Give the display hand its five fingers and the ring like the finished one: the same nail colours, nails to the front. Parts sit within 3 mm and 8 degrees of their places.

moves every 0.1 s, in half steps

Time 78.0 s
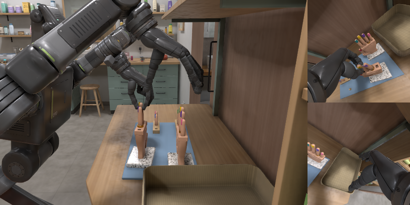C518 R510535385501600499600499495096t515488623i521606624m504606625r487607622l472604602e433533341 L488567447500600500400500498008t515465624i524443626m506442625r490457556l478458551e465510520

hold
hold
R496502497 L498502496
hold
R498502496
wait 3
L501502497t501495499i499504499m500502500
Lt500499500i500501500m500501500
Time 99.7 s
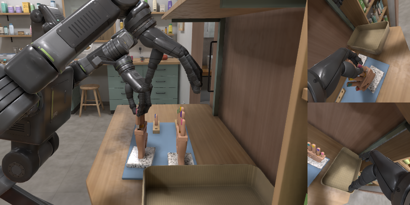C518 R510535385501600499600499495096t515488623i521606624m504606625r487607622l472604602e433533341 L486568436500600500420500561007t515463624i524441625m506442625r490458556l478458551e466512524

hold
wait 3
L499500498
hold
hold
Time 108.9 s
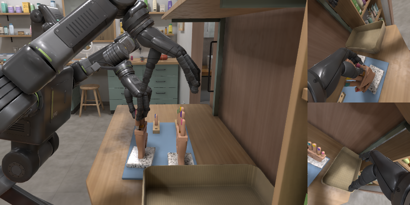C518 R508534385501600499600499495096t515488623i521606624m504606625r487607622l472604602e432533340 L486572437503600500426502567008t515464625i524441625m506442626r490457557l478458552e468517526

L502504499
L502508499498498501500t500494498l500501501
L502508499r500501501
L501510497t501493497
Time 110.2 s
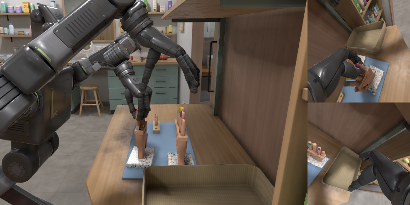C518 R508534385501600499600499495096t515488623i521606624m504606625r487607622l472604602e432534340 L486572437502600498425503566008t515464624i524440625m506442625r490457556l479458551e469517527

Lt500501500i500499500m500499500l500500501
Lt500501500i500499500m500499500l500500501
L498502496t500502500i500498500m500498500
Lt500502500i500498500m500497500
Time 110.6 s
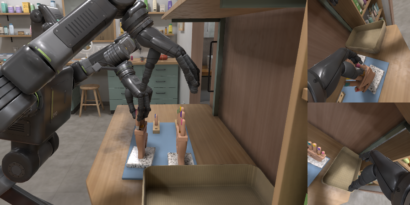C518 R508534385501600499600499495096t515488623i521606624m504606625r487607622l472604602e432534340 L486572437502600499425502566012t515466624i524439625m506441625r490457556l478458552e469517527

Lt500505500i500495500m500494500r500500501
Lt500507500i500494500m500493500r500501502l500500502
Li500496500r500502506l501502505
Lr500501504l500501503
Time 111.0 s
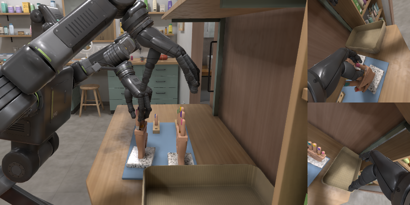C518 R508534385501600499600499495096t515488623i521606624m504606625r487607622l472604602e432534340 L486572437502600499425502566024t515472625i524433625m506434625r490458559l478459554e469517527

Ll500501502
L501494497r500500502l501501503
L501488497
L499474498500502500500l501501503
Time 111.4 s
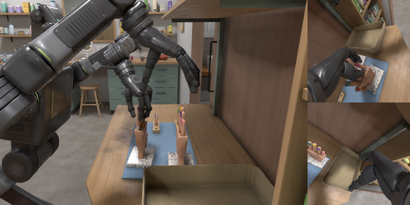C518 R508534385501600499600499495096t515488623i521606624m504606625r487607622l472604602e432534340 L486571437502600499425502566026t515473624i524433625m506433625r490459563l479461558e468517527

L496460500500504500500r500500502l500500502
L484448508500514500500
L468446520500524500500r500500502
L451452537503538501500
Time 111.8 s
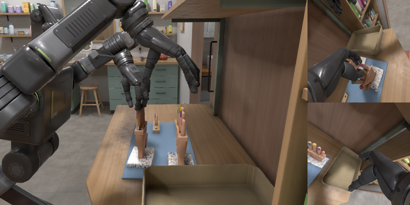C518 R508534385501600499600499495096t515488623i521606624m504606625r487607622l472604602e432534340 L483562439502600499432502573026t515473624i524433625m506433625r490459565l479461559e467515531

L439460552504548503500r500501501
L438472559504548503500e480530619
L441482562502544504500e476534619
L455490549501530502500
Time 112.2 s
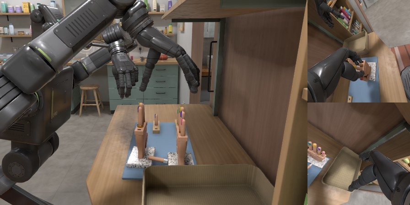C518 R508534385501600499600499495096t515488623i521606624m504606625r487607622l472604602e432534340 L471555452501600500458500591026t515473624i524433625m506433625r490460566l479461560e464517545

L467494534501518502500
L483498515
hold
L498502496501502502500
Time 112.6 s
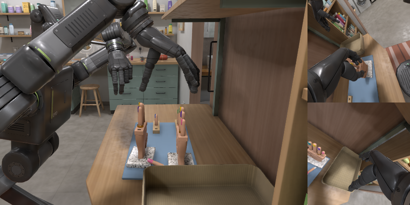C518 R508534385501600499600499495096t515488623i521606624m504606625r487607622l472604602e432534340 L467554457500600500465500594026t515473624i524433625m506433625r490460566l479461560e463518550

hold
hold
hold
hold
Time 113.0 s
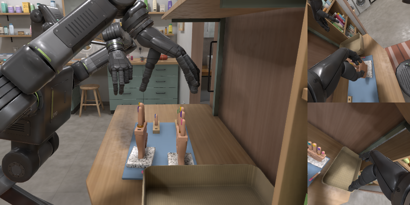C518 R508534385501600499600499495096t515488623i521606624m504606625r487607622l472604602e432534340 L467554457500600500466500594026t515473624i524433625m506433625r490460566l479461560e463519550

hold
hold
hold
hold
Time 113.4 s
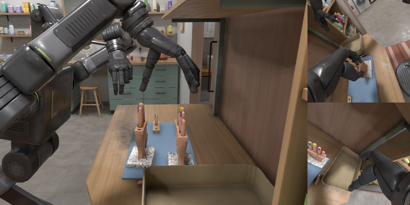C518 R508534385501600499600499495096t515488623i521606624m504606625r487607622l472604602e432534340 L467554457499600500466499594026t515473624i524433625m506433625r490460566l479461560e463519550

hold
hold
hold
hold
